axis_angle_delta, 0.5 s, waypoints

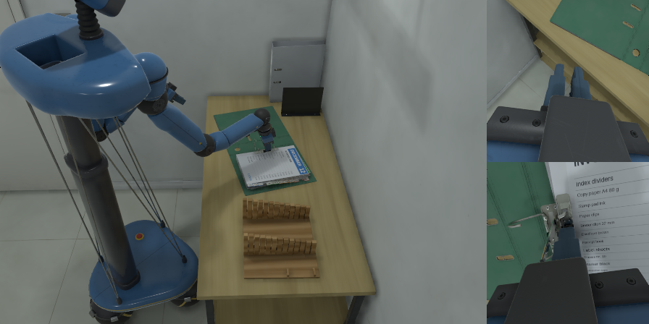R 641 -289 837, 24 -1 -97, -51 -85 -12, 0. L 469 133 1001, 67 -14 -73, -21 -98 -1, 13. Base. Camera -586 -1259 2155, 54 50 -67, 68 -73 1

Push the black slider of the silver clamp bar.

right position: -0.7 0.4 0.1; rotation: 0.30 0.95 0.04 0.3
left position: 0.1 0.0 -0.1; rotation: 0.43 0.90 -0.02 0.1
base: 0.0 0.0 0.0
